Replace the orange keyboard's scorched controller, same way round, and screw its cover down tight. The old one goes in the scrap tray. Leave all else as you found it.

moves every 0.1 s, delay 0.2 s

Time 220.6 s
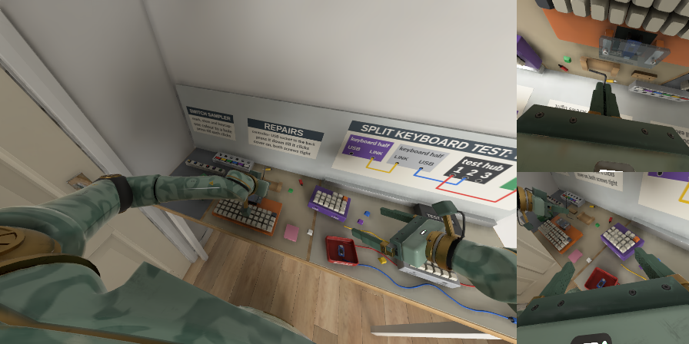C547 R572607305457558569585500553109e622580200 L501628357532568566414491551002e412581309 E521547

L490494493519524527500e494487506
L489494493519523528500e495489504
L489494494519522529500e496490504
L489495494519521530500e497491504
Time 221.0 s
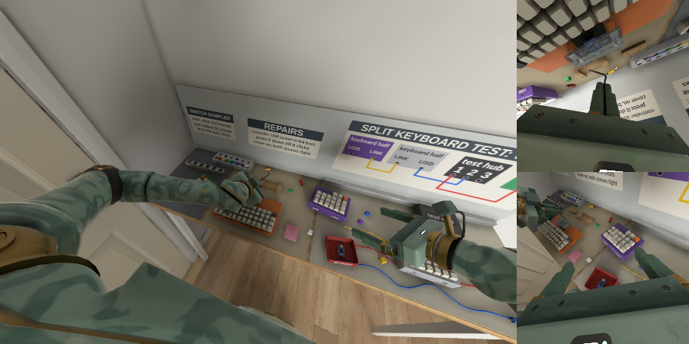C547 R572607305457558569585500553109e622580200 L496625353529561573451444567002e409576311 E521547

L489495493518521531500
L490495493518520531500
L491498494517518529500
L494505496510511519500
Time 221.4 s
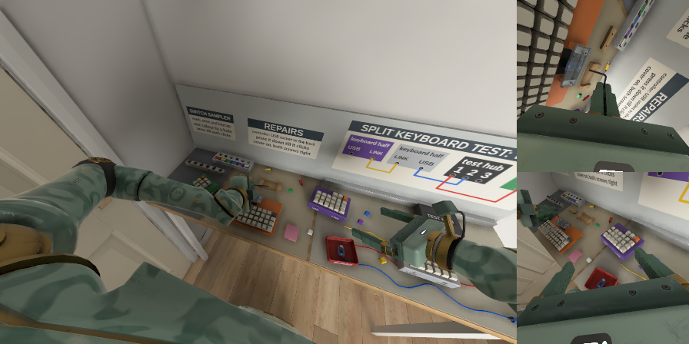C547 R572607305457558569585500553109e622580200 L491623350527553580507416553002e408572313 E521547

L497512498504504508500
L499512499
L499510499e503502501
L500506499
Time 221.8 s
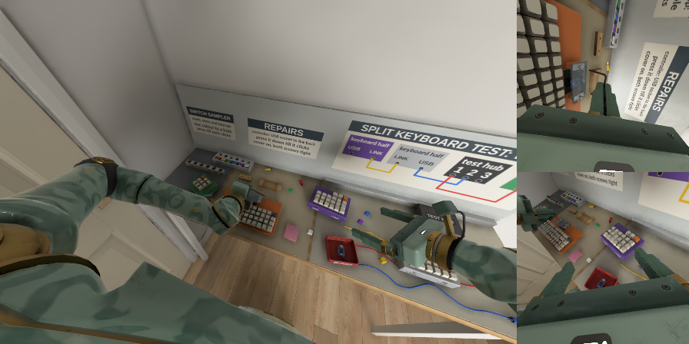C547 R572607305457558569585500553109e622580200 L490626349526550583528414543002e408573313 E521547

hold
hold
hold
hold
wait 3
